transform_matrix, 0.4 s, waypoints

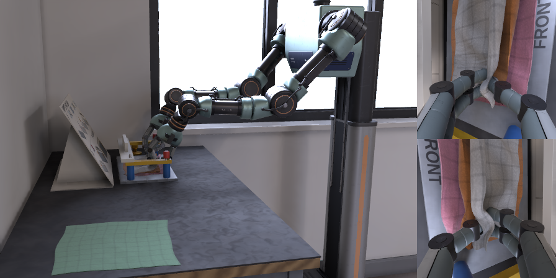R 705 -76 52, 45 27 -85, 88 2 48, 0, tips 0 -7 147, 12 7 148, -12 7 148. L 702 95 52, 48 -25 -84, -87 -3 -48, 0, tips 0 7 146, 12 -5 147, -12 -7 147. Base. Camera 831 1591 426, -21 -96 -19, -98 21 1
right matrix: -0.146 0.879 0.453 0.705 0.963 0.020 0.270 -0.076 0.228 0.476 -0.850 0.052; gripper: 0.000; thumb: 0.000 -0.007 0.147; index: 0.012 0.007 0.148; middle: -0.012 0.007 0.148
left matrix: -0.098 -0.874 0.475 0.702 -0.968 -0.027 -0.249 0.095 0.231 -0.485 -0.844 0.052; gripper: 0.000; thumb: 0.000 0.007 0.146; index: 0.012 -0.005 0.147; middle: -0.012 -0.007 0.147
base: 0.000 0.000 0.000

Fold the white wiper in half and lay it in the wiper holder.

right matrix: -0.140 0.891 0.432 0.703 0.964 0.022 0.267 -0.076 0.228 0.453 -0.862 0.053; gripper: 0.009; thumb: 0.000 -0.020 0.146; index: 0.012 0.020 0.147; middle: -0.012 0.021 0.147
left matrix: -0.091 -0.887 0.452 0.700 -0.968 -0.027 -0.248 0.095 0.232 -0.460 -0.857 0.054; gripper: 0.010; thumb: 0.000 0.020 0.146; index: 0.012 -0.020 0.147; middle: -0.012 -0.021 0.147
